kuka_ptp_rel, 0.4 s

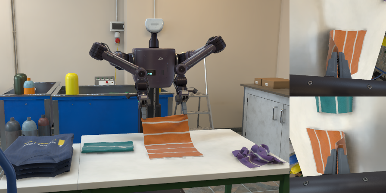R joints 109 35 -124 127 -61 -34 86, 465 -129 946, 54 0 -84, -84 1 -54, 2. L joints 118 29 -128 129 -59 -28 93, 459 117 967, 54 0 -84, 84 0 54, 2. Torso joints 755. Base. Camera 2183 -396 1349, -98 15 -16, 15 99 0

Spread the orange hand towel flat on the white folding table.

R: PTP_REL {A1 -5.32, A2 -1.24, A3 -1.86, A4 -0.43, A5 1.37, A6 1.57, A7 0.37}
R: GRIP(0.0)
L: PTP_REL {A1 -8.50, A2 0.58, A3 1.15, A4 0.31, A5 -1.27, A6 -0.25, A7 0.13}
L: GRIP(0.1)
SET_torso({t1 0.9})
